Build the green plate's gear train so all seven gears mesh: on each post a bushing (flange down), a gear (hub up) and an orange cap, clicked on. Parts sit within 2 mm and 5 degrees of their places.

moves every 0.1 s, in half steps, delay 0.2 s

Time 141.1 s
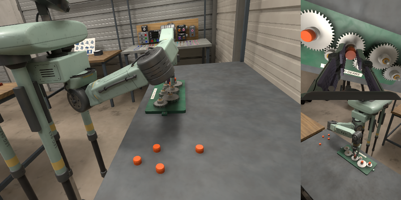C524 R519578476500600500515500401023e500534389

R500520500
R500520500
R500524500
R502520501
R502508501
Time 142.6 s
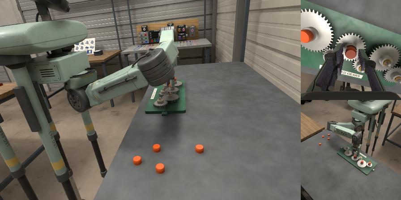C524 R519579476500600500515500401033e500535389

R502470470500502500500
R506474435
R508482407500502500500
R507494396500504500500
R508500392
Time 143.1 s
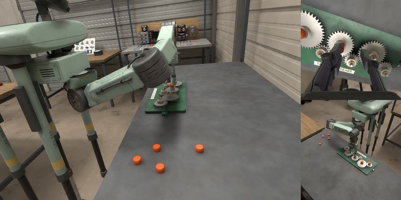C524 R520573463500600501513500401042e495534379

R508500392498504501500e438500424
R508500390498504501500e427484429
R508500392499504502500e427496434
R508500390500506500500e433510442
R509500395498506499500e427494450
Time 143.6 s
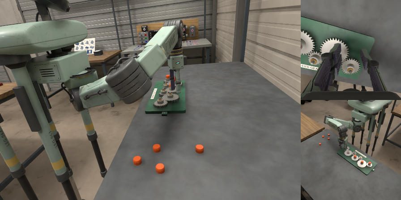C524 R522573434500600501510501400042e477536359

R508500392498504499500e427490456
R507500394500504500500e438506462
R510502391500506500500e443514465
R510500393498506501500e438490476
R507500394498504501500e441486481
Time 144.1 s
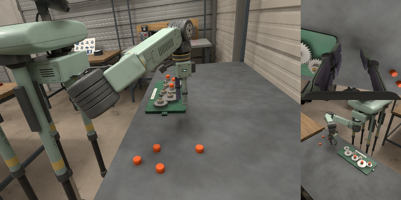C524 R524573404500600501505501400042e459537346

R507498394498504499500e452502480
R510502393e462516481
R509508395498504499500e467516484
R508520398498504499500
R507538410500504500500
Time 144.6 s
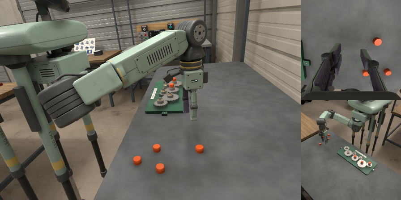C524 R526574375500600500501500400042e446538341

R506548435
R504546466
R501530488
hold
R500502500498500499500
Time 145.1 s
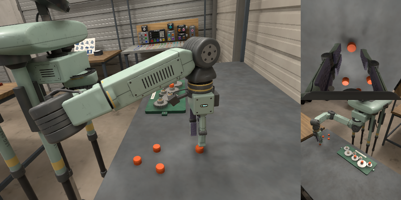C524 R527584360500600501499501400042e442545339

hold
hold
R500514500
R500526500
R500534500
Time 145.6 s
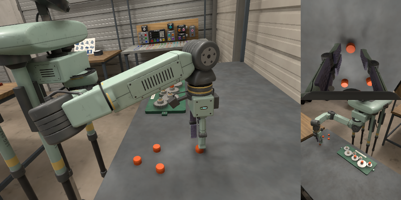C524 R527585360500600500499500400042e442546338

R500532500500500500472
R500522500
R499510502
R499504502
hold
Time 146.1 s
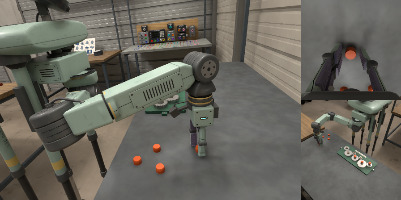C524 R527592360500600500499500400032e442549338

hold
R501484498
R500464500
R499440512
R497424526
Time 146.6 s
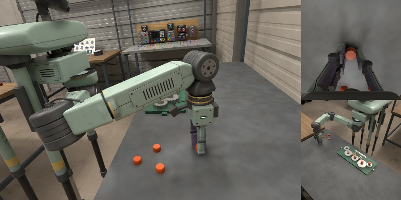C524 R527588360500600500499500400023e442547338

R492428550
R489444574
R487472590
R485490602
R485500604e525478515
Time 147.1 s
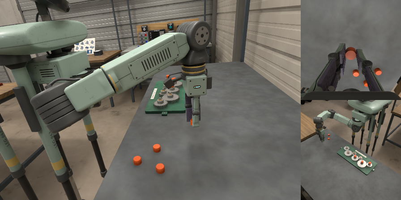C524 R525573376500600499499499400023e446538341

R485502604
R485502604
R485500604
R485500604
R486500600
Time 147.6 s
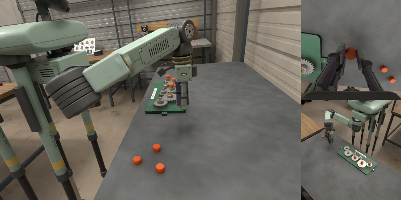C524 R521572404500600499499499400023e455532347

R485500604e545470538
R485500604e551474541
R485500604e569502543
R485502602e570506547
R487504598e562496551
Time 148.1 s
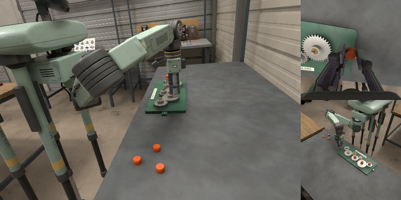C524 R517572432500600499499499400023e469527357

R487506590e565512550
R491518562e551524533
R496526530e525520513
R499516510
hold
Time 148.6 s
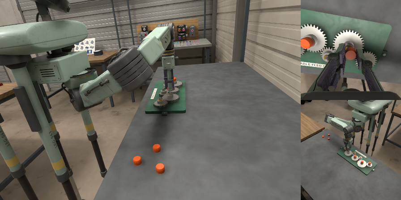C524 R514576451500600500499500400023e484530368

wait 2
R500500500
hold
R500502500
R500504500
R500508500
R500510500
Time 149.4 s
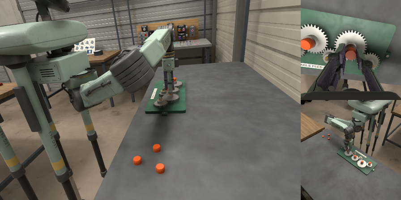C524 R514577452500600500499500400023e484530368

R500512500
R500516500
R500520500
R500522500
R500524500
